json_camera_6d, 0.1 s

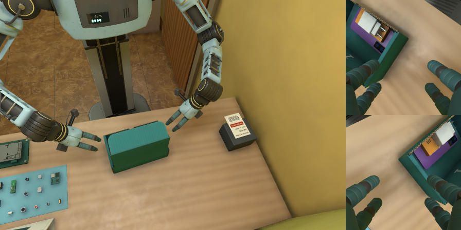R -320 102 831, 29 32 90, 92 16 -35, 64, tips 18 -40 131, 19 40 131, -19 40 131, -19 -40 131. L 15 24 918, -51 51 69, 49 -48 72, 64, tips 19 40 131, 19 -40 131, -19 -41 131, -19 40 131. Base. Camera 915, 11 -50 -86
{"right": {"position": [-0.320, 0.102, 0.831], "rotation": [0.251, -0.935, 0.252, 0.925, 0.155, -0.347], "gripper": 0.064, "thumb": [0.018, -0.040, 0.131], "index": [0.019, 0.040, 0.131], "middle": [-0.019, 0.040, 0.131], "ring": [-0.019, -0.040, 0.131]}, "left": {"position": [0.015, 0.024, 0.918], "rotation": [-0.701, -0.713, 0.003, 0.495, -0.482, 0.723], "gripper": 0.064, "thumb": [0.019, 0.040, 0.131], "index": [0.019, -0.040, 0.131], "middle": [-0.019, -0.041, 0.131], "ring": [-0.019, 0.040, 0.131]}, "base": [0.000, 0.000, 0.000]}

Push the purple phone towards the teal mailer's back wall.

{"right": {"position": [-0.319, 0.093, 0.838], "rotation": [0.127, -0.913, 0.389, 0.973, 0.038, -0.228], "gripper": 0.063, "thumb": [0.018, -0.040, 0.131], "index": [0.019, 0.040, 0.131], "middle": [-0.019, 0.040, 0.131], "ring": [-0.019, -0.040, 0.131]}, "left": {"position": [0.006, 0.017, 0.924], "rotation": [-0.658, -0.730, 0.184, 0.637, -0.410, 0.652], "gripper": 0.064, "thumb": [0.019, 0.040, 0.131], "index": [0.019, -0.040, 0.131], "middle": [-0.019, -0.041, 0.131], "ring": [-0.019, 0.040, 0.131]}, "base": [0.000, 0.000, 0.000]}
